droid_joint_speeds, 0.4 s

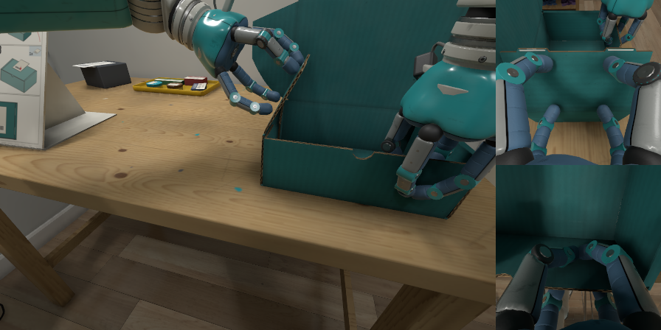R joints 75 47 -73 120 -102 87 46, 380 -138 43, 6 1 -100, -75 -66 -5, 1, tips 0 -6 121, 7 0 121, 0 8 123, -7 0 122. L joints 65 44 -59 90 -56 51 -106, 479 20 126, -12 -87 -48, -75 -24 62, 68, tips 0 42 123, 42 0 123, 0 -40 123, -41 0 123. Torso joints 363. Base. Head 9 33. Camera 164 15 193, 83 13 -55, 16 -99 0

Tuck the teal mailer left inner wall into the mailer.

[0.00, 0.00, 0.00, 0.00, 0.00, 0.00, 0.00, 1.00, 0.000, 0.000, 0.000, 0.000, 0.000, 0.000, 0.000, 0.000, 0.000, 0.000, 0.000, 0.000, 0.48, -0.06, -0.48, 0.02, -0.52, 0.12, 0.61, 0.45, 0.000, 0.000, 0.000, 0.000, 0.000, 0.000, 0.000, 0.000, 0.000, 0.000, 0.000, 0.000, 0.000, 0.000, 0.000, 0.000, 0.00, 0.00]
